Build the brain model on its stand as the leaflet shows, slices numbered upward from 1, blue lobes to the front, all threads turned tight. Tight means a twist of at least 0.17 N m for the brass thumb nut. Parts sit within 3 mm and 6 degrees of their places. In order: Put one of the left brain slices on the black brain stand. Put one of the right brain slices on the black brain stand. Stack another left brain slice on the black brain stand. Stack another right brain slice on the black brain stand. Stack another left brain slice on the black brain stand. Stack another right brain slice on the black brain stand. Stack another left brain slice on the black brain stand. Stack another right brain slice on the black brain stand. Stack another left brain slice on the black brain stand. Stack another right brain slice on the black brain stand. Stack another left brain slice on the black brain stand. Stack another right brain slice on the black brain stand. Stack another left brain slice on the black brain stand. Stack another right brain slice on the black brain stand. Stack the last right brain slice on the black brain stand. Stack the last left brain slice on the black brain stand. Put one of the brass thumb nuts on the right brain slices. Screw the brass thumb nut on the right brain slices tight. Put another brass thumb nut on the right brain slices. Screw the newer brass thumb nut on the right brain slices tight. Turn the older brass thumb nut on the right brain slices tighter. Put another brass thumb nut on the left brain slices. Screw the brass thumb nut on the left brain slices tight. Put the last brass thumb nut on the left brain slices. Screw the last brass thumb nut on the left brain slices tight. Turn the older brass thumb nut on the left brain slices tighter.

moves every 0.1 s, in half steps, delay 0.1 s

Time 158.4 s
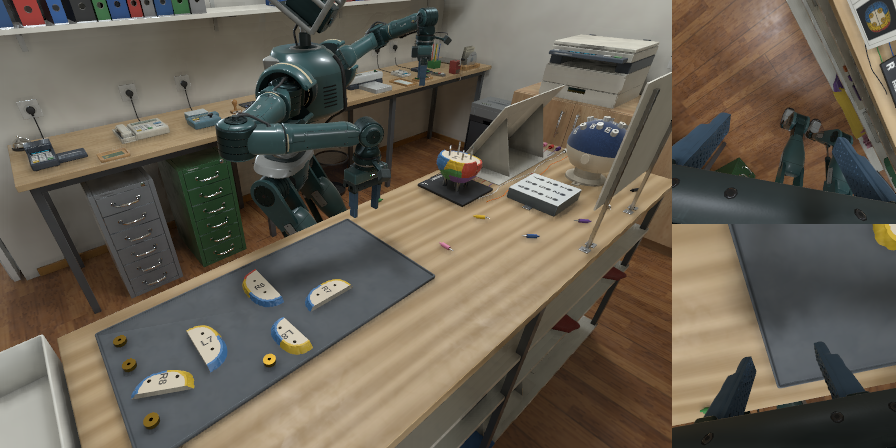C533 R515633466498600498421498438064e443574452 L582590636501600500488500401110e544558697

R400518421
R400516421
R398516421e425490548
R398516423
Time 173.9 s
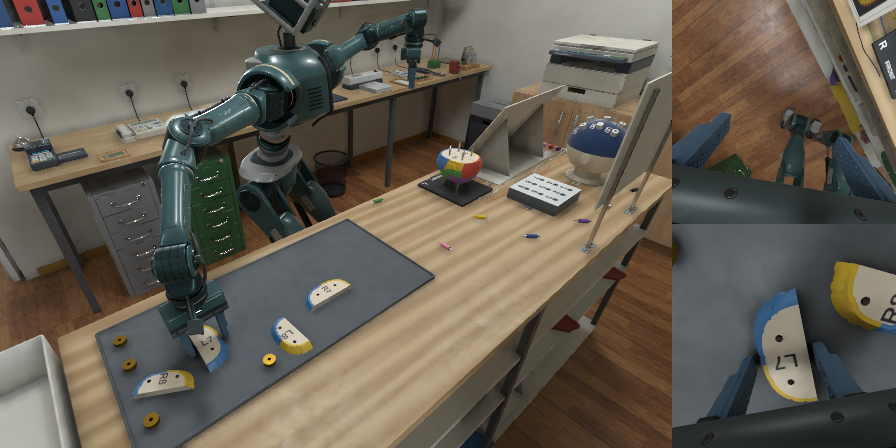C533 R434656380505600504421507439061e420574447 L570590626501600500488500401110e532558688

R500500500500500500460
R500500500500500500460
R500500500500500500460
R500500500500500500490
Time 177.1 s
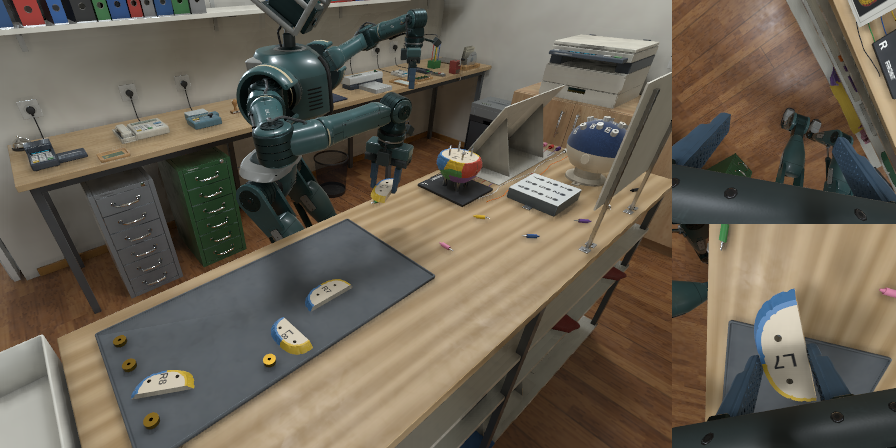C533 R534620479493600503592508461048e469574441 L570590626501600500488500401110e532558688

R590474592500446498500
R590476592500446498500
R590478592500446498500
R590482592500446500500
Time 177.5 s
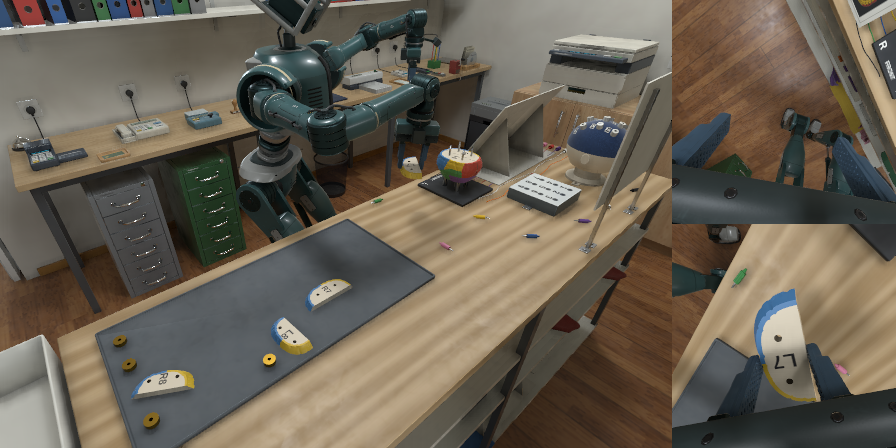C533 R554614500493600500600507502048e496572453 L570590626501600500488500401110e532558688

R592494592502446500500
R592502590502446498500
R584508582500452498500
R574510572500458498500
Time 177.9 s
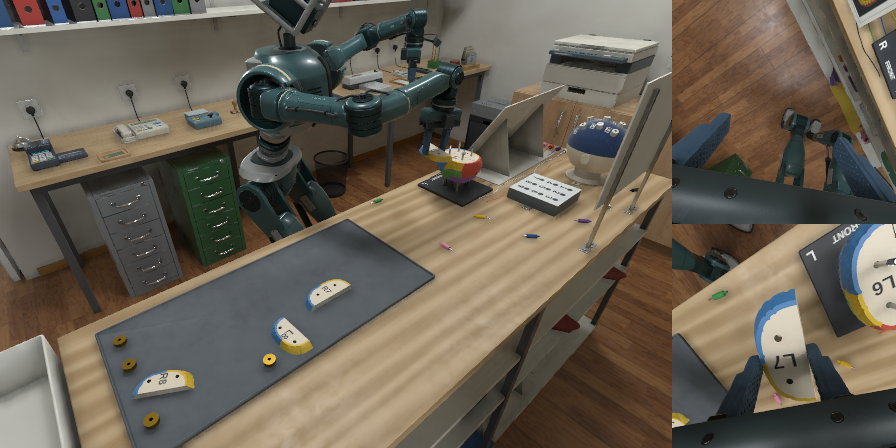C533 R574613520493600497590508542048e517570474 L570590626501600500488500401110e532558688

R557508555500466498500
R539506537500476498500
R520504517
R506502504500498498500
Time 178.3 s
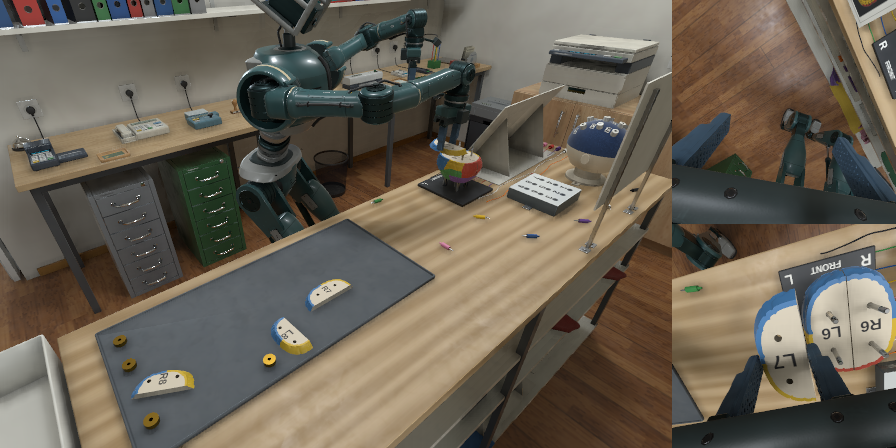C533 R585614531494600496579508561048e526569493 L570590626501600500488500401110e532558688

hold
hold
B501501500
B504505500
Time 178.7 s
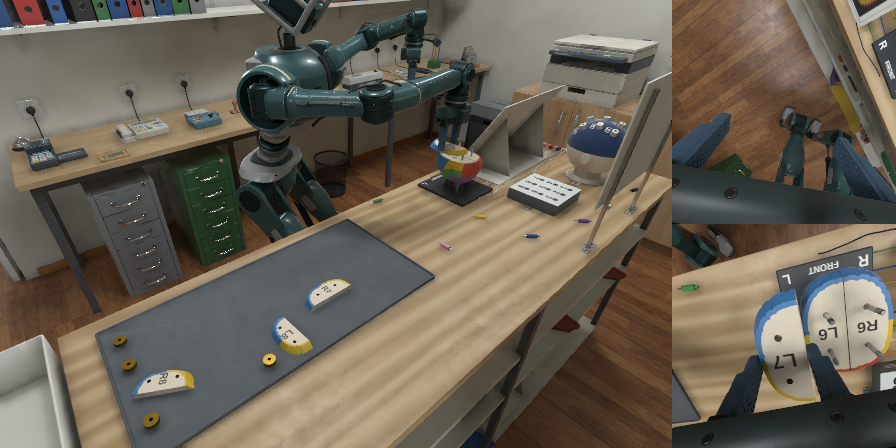C533 R586615531494600496579507562048e526569493 L570590626501600500488500401110e532558688

B509513500
R502500502 B514520500
B516523500
B514520500
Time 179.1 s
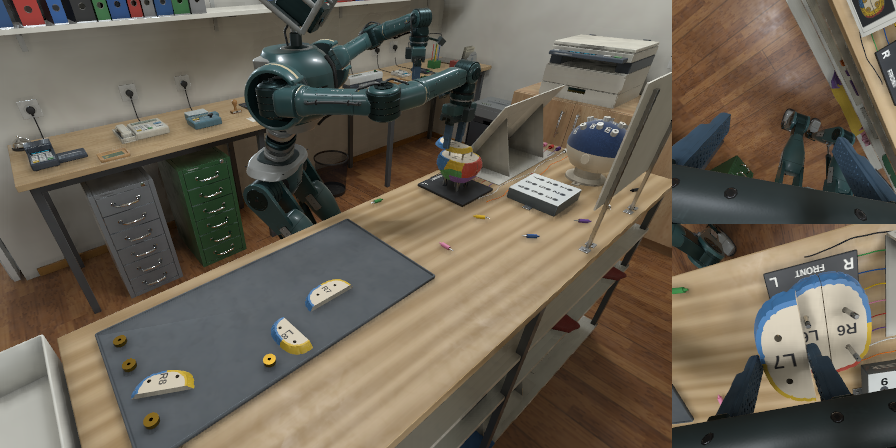C533 R592615536494600496579507561048e531569497 L577590631501600500488500401110e537558691

B509512500
hold
hold
hold
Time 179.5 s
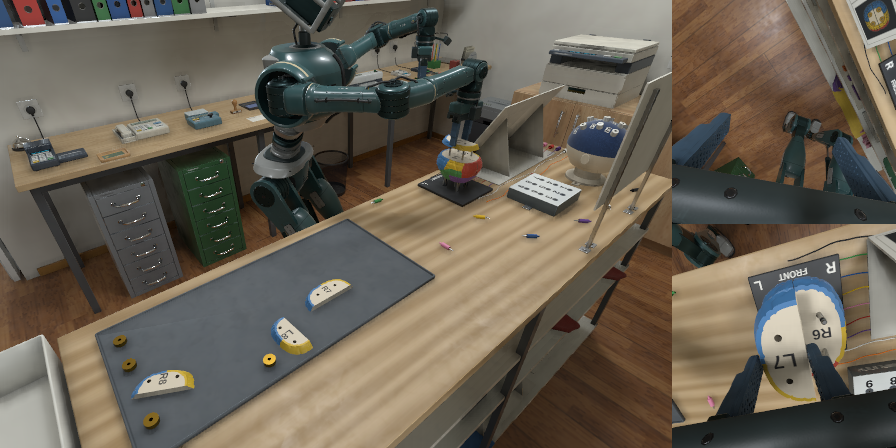C533 R596615539494600495579507561048e537569502 L581590634500600500488500401110e543558696

hold
hold
hold
hold
R502502500496500504500
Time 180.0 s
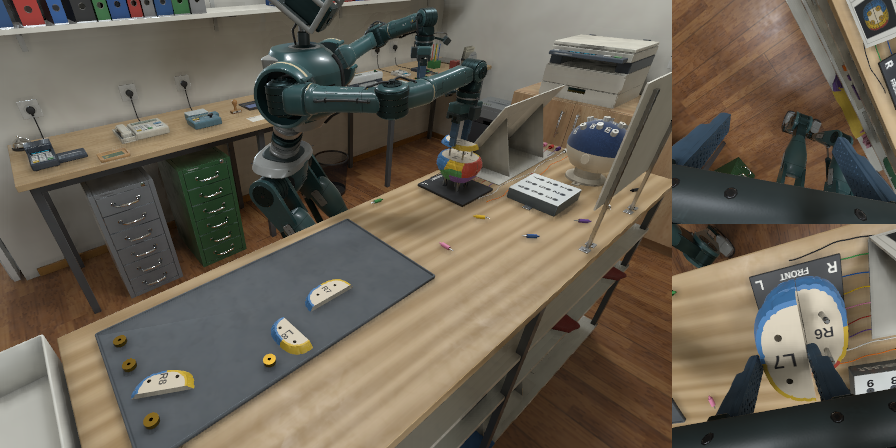C533 R596615539494600496579507561048e536569501 L581590634501600500488500401110e543558695

R502506502492500510500
R502508502492500508500
R500510500496500502500
R500510498
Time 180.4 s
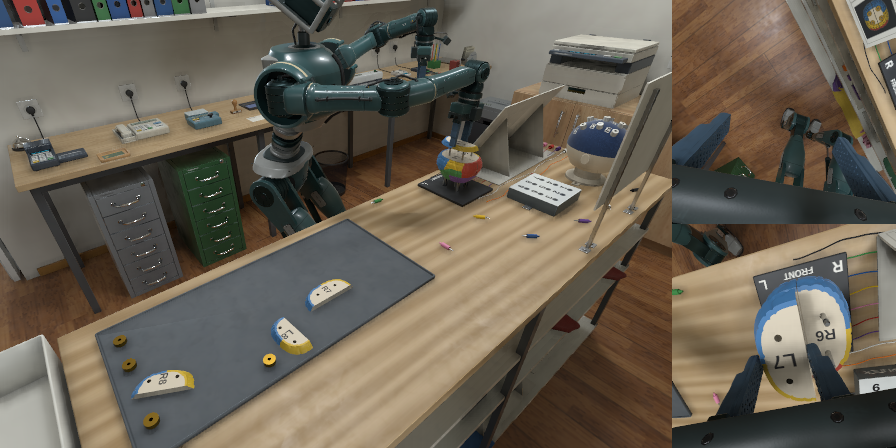C533 R596616539489599492578514561048e538569506 L581590634501600500488500401110e543558695

R500512500
R500512502
R498510500
R500510500
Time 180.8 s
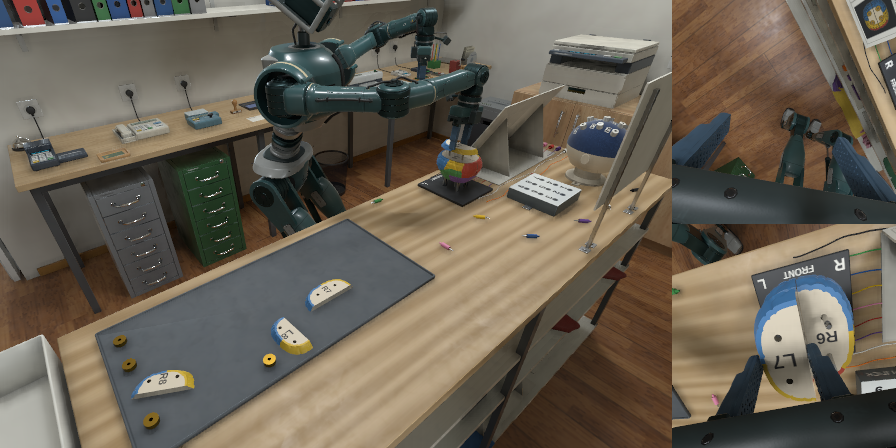C533 R596618539489599491578514561048e538570506 L581590634501600500488500401110e543558695

R500510500
R500506500
hold
hold
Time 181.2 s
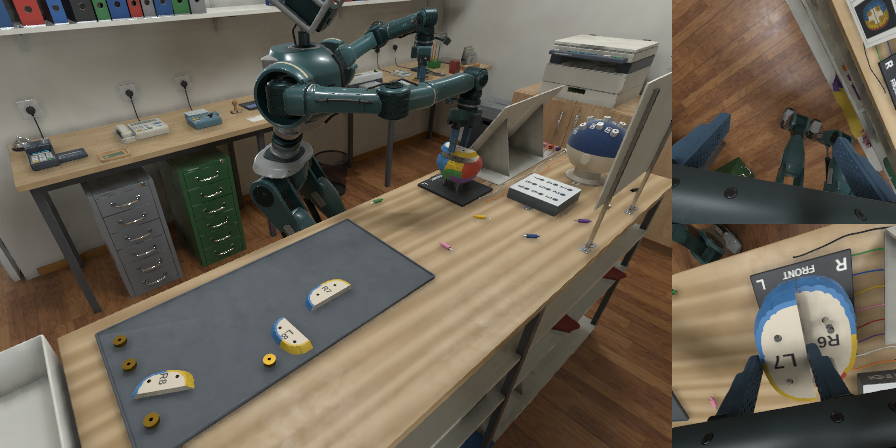C533 R596620539490599491578514561048e538571506 L581590634501600500488500401110e543558695

hold
hold
R500510500
R500522500
R500522500
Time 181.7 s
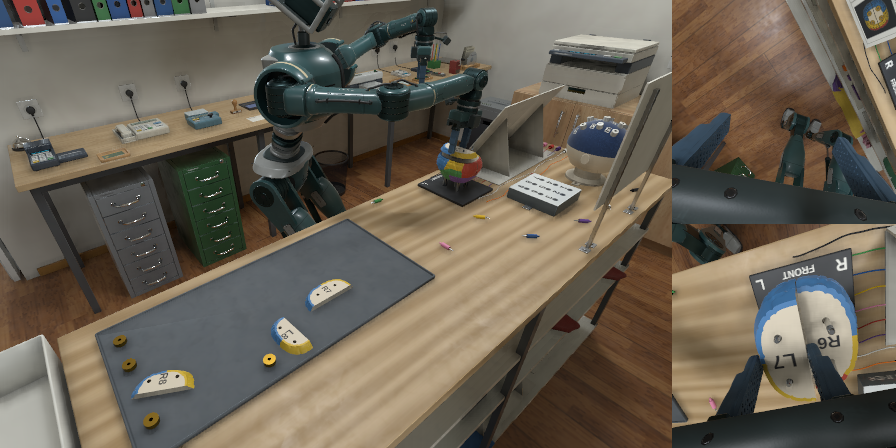C533 R596622539490599491578514561048e538572505 L581590634501600500488500401110e543558695

R500516500
hold
hold
hold
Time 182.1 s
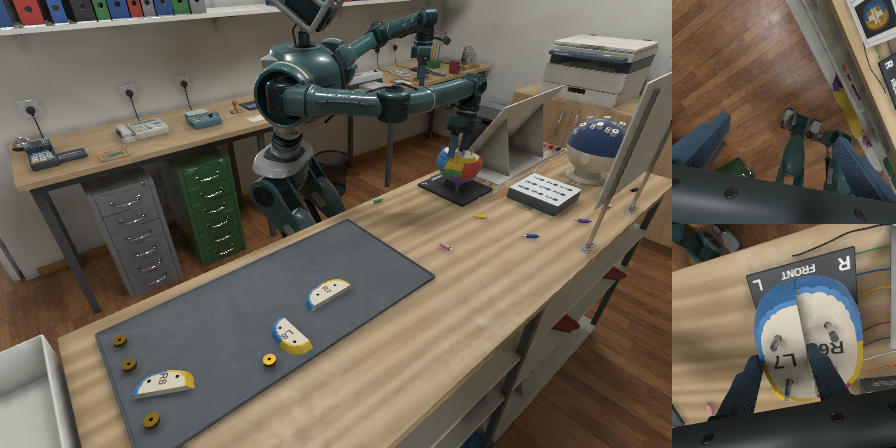C533 R596625539490599491578514561048e538574505 L581590634501600500488500401110e543558695

hold
R500500500500500500513
hold
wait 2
R500496500
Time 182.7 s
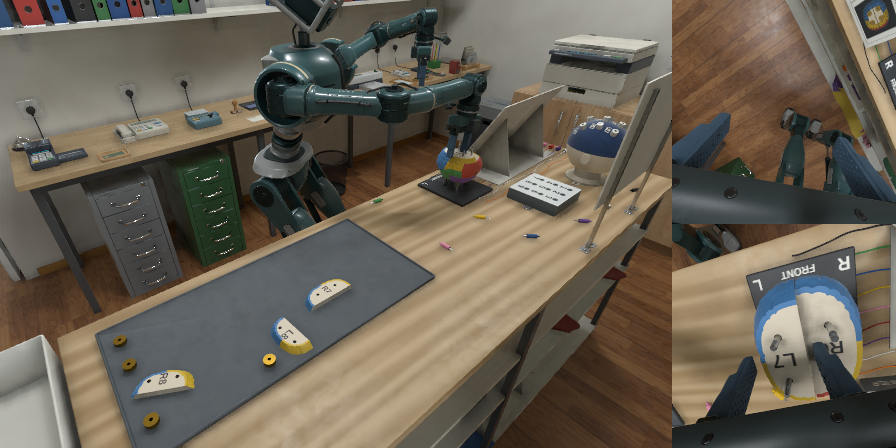C533 R596625539490599491578514561061e538574505 L581590634501600500488500401110e543558695

R496480498
R488464490
R461470469
R435486448500502500500
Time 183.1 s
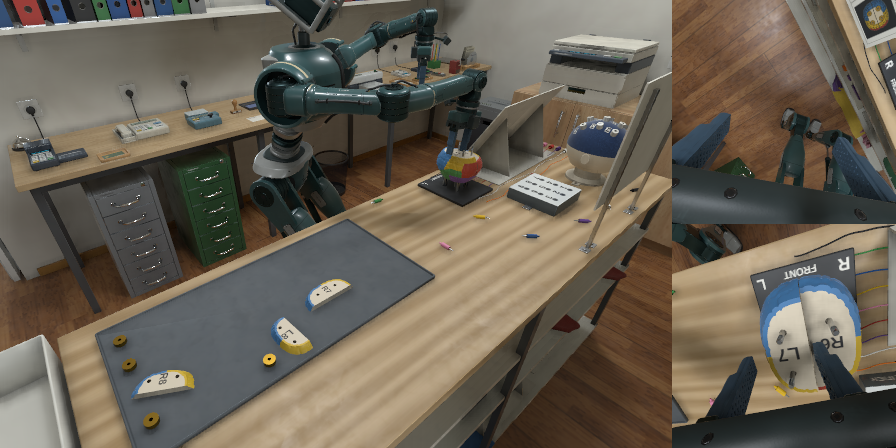C533 R595621538490599491578514561061e537571503 L581590634501600500488500401110e543558695

R420498428502508500500
R414506416502516500500e435488388
R416514408500526502500
R419520404502534502500
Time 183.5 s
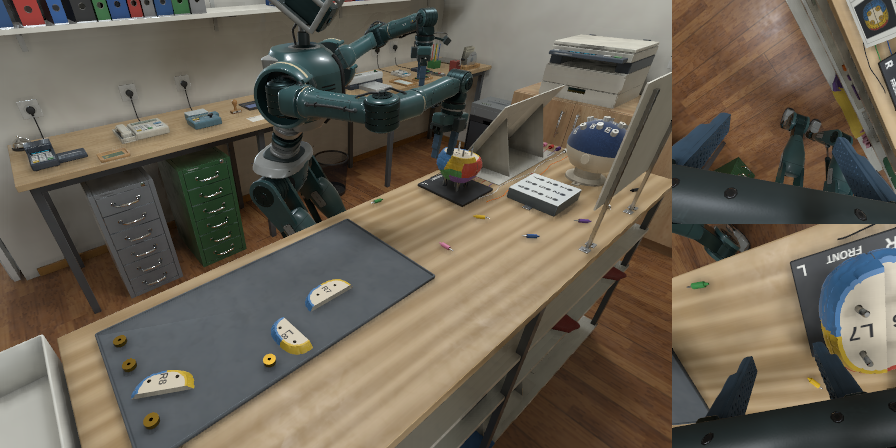C533 R579619524490599492582512556061e526570481 L581590634500600500488500401110e543558695

R421524404502538500500
R423524404500540500500
R423522404500540500500
R423522404500540500500
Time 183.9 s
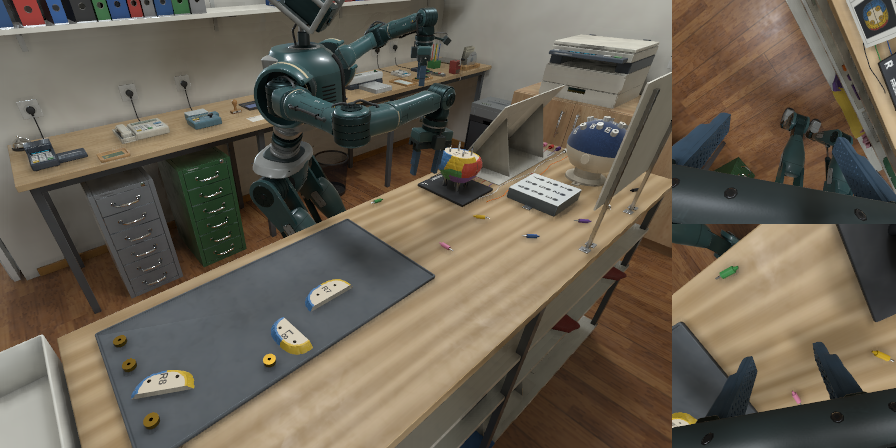C533 R562624502490599496594511532061e507573461 L581590634501600500488500401110e543558695

R425522404500540500500
R425522404500538500500
R425522404500538500500
R425522404500538500500
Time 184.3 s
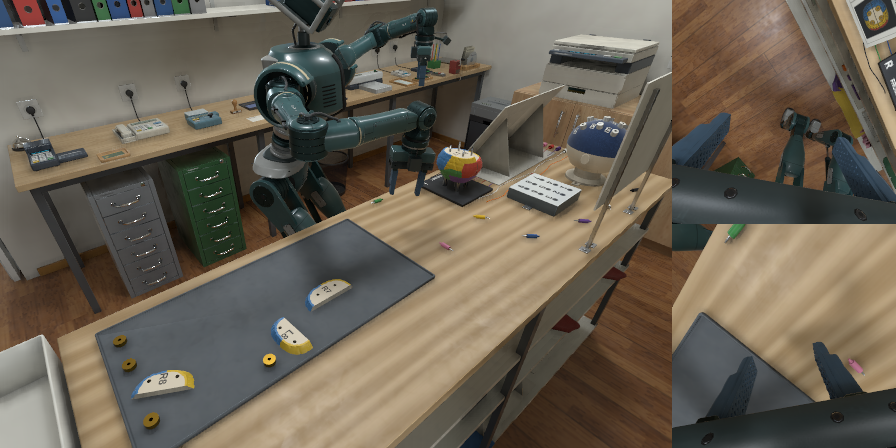C533 R545629481490599499599510502061e482575450 L581590634501600500488500401110e543558695

R425522404500538500500
R428522406500538498500
R428522406500538498500
R425522404498540500500
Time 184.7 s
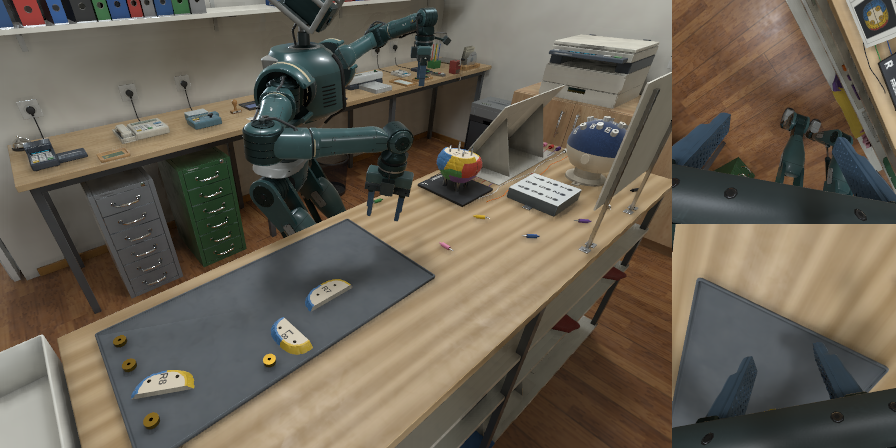C533 R528634460491600503596509473061e459575448 L581590634501600500488500401110e543558695

R425522404498538500500
R425522404498538500500
R425522404498538498500
R428522406498538498500
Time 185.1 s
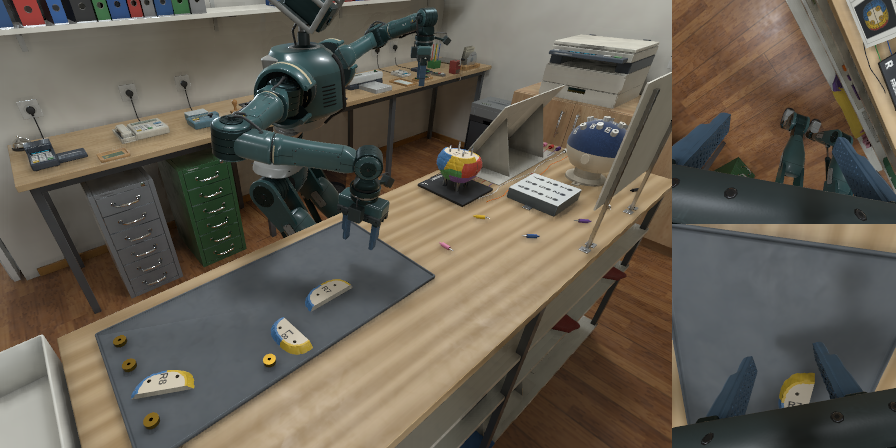C533 R511639438493600505583509445061e442573450 L581590634501600500488500401110e543558695

R434520416498534500500
R444520429498528500500
R461524449498520500500
R477526469500512500500
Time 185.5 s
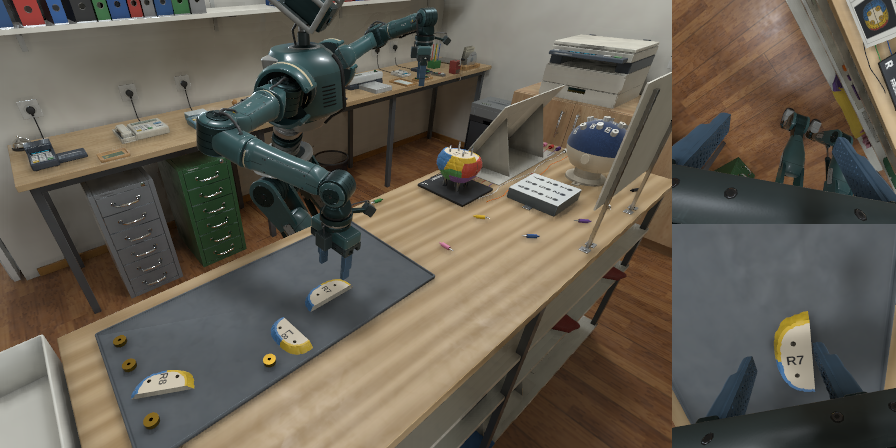C533 R496644420495600505566507425061e435572453 L581590634501600500488500401110e543558695

R490516486500506500500
R498504496
hold
hold
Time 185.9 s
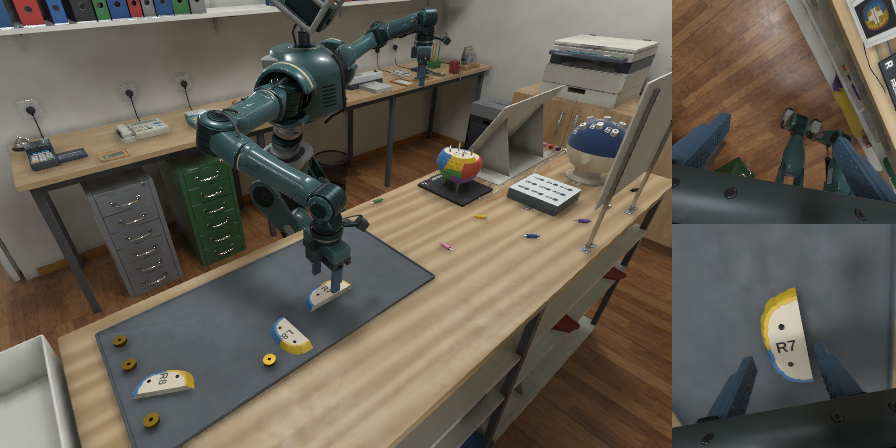C533 R493647416496600506561507421061e435572452 L581590634501600500488500401110e543558695

R500520502
R500538502
R500540500
R500532500
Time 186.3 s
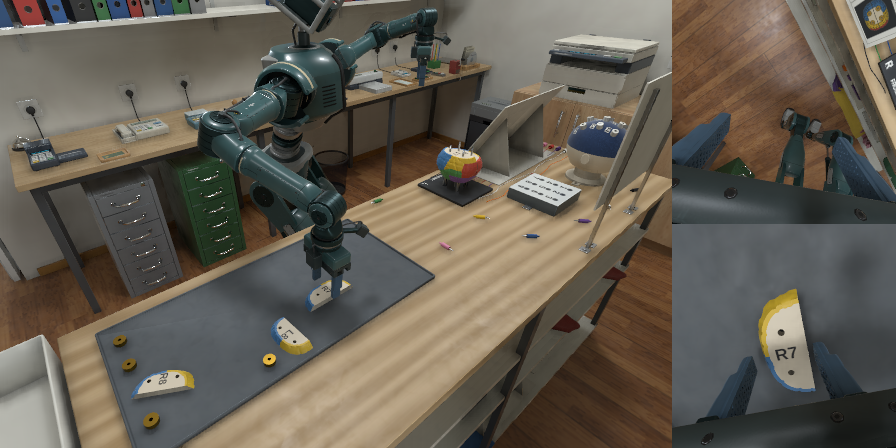C533 R493652416496600506562507422061e436572452 L581590634501600500488500401110e543558695

R500518502
R500506500
hold
hold
R500502500500500500460
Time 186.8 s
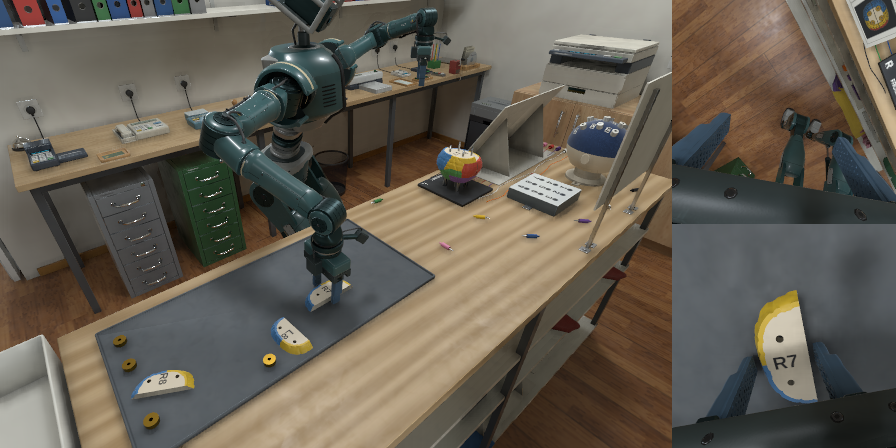C533 R493656416496600505562507422061e438573452 L581590634501600500488500401110e543558695

R500502500500500500460
R500502500500500500460
R500500500500500500460
R500500500500500500490
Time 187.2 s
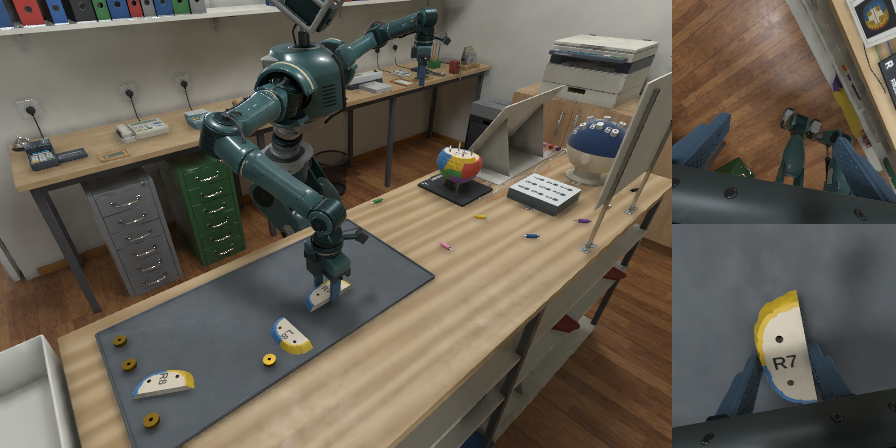C533 R493656416496600505562507422049e437573452 L581590634501600500488500401110e543558695

R500500500500500500490
R500500500500500500490
R500498500
R500494500
R500490500
R502484500
R502474502
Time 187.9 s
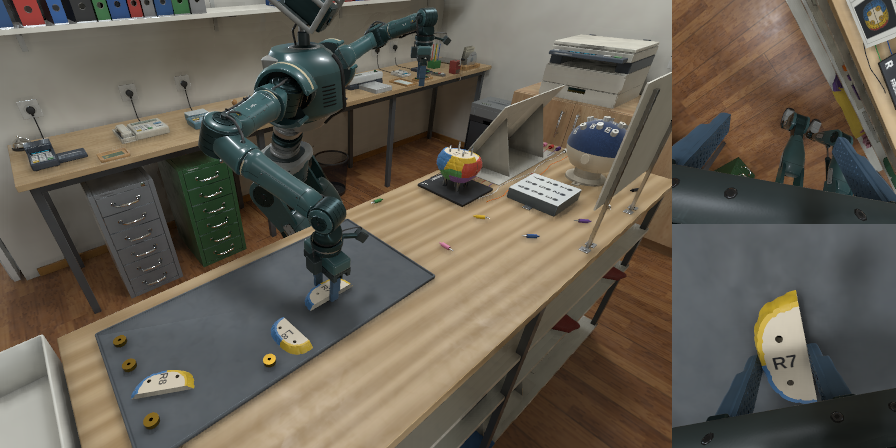C533 R493655416496600505562507422049e437572452 L581590634501600500488500401110e543558695

R512468516500506500500
R531468537500514500500
R552468561500522500500
R566468578500530500500
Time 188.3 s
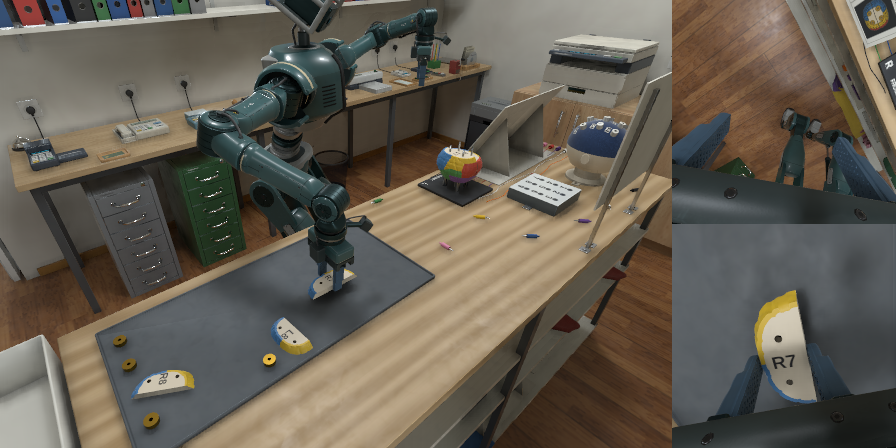C533 R496648420496600505557507418048e436572452 L581590634501600500488500401110e543558695

R574466588500534500500
R578466592500534500500
R578468594502534500500
R576468594502536500500
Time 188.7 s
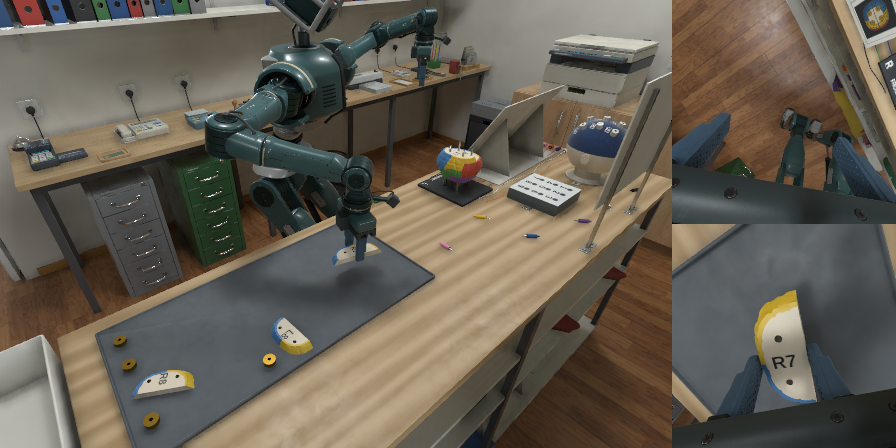C533 R512641438497600506536506407048e441573450 L581590634501600500488500401110e543558695

R576466592500536500500e566504488 Le500502500
R578466592500536500500
R578466592500536500500
R576468594502534500500
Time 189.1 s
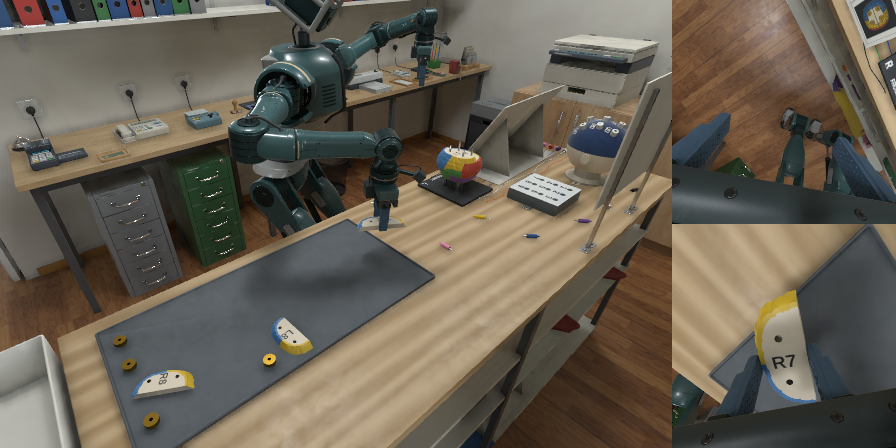C533 R530633459499600506510506401048e456575448 L581590634501600500488500401110e543558695

R578466592502534498500
R578466594500536498500e598492511
R576468592500536500500e605486521
R576466592500534500500
